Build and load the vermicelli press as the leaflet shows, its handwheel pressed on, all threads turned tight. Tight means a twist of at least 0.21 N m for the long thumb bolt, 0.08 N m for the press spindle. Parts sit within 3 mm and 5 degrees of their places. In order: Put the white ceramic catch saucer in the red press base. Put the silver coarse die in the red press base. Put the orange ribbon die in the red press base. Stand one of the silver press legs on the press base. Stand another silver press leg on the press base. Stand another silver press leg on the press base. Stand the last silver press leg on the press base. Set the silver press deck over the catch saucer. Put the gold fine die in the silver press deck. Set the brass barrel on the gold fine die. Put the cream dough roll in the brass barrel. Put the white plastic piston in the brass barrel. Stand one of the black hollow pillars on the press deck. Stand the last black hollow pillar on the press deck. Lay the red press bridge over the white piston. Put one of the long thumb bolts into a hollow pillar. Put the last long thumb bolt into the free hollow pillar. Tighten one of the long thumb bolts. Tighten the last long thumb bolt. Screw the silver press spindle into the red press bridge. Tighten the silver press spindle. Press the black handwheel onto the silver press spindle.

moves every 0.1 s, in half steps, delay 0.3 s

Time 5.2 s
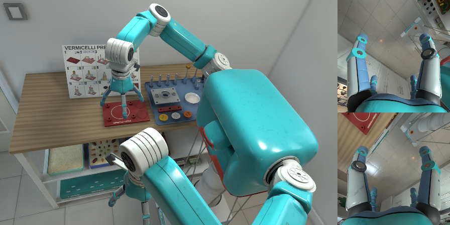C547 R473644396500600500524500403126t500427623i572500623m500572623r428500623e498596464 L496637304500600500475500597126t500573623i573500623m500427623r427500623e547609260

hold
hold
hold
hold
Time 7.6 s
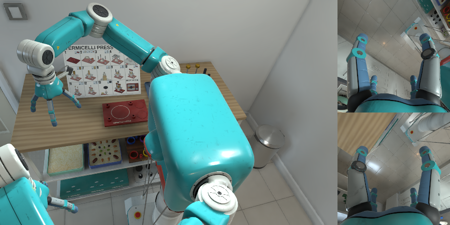C547 R416644383500600500523500403126t500427623i572500623m500572623r428500623e445596451 L437637290501600500477500597126t500573623i573500623m500427623r427500623e490608246

B502498499
B500498476
R504496505 L501496504 B500498457
B499497452
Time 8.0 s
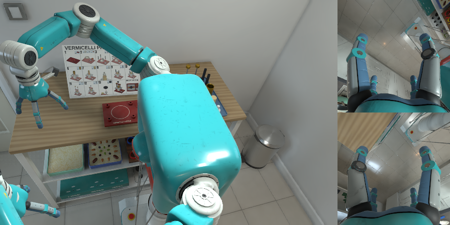C547 R408644380500600500524500403126t500427623i572500623m500572623r428500623e434596448 L431637288501600500475500597126t500573623i573500623m500427623r427500623e481608243

R497500502 L497500502 B499496459
B499494476
hold
R505496496 L505496496 B500492497
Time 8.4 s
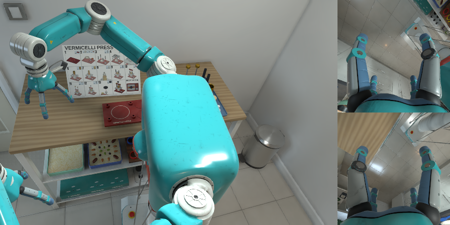C547 R410644392500600500514500401126t500427623i572500623m500572623r428500623e442596455 L423637298501600500486501599126t500573623i573500623m500427623r427500623e470608247

R503496498 B500492496
B500492495
B501492493
B501492491
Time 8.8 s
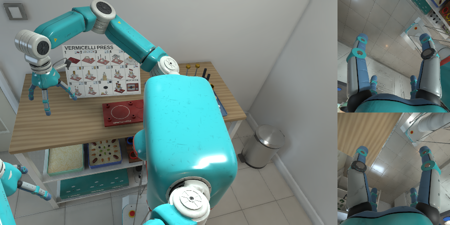C547 R412644394500600500511500401126t500427623i572500623m500572623r428500623e446596458 L422637300500600500489501599126t500573623i573500623m500427623r427500623e466608249

B501491491
B501491489
B501490488
B501490487
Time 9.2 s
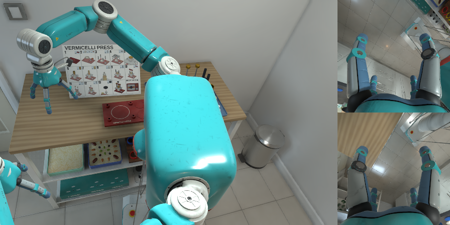C547 R412644397500600500509500400126t500427623i572500623m500572623r428500623e448596459 L421637302500600500491501600126t500573623i573500623m500427623r427500623e464608250

B502489485
B502489484
B501488485
B501488483
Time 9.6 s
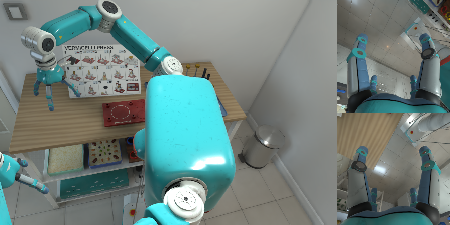C547 R413644400500600500506500400126t500427623i572500623m500572623r428500623e452596461 L419637305500600500494500600126t500573623i573500623m500427623r427500623e460608252

B502487480
B503486481
B503485482
B502485483
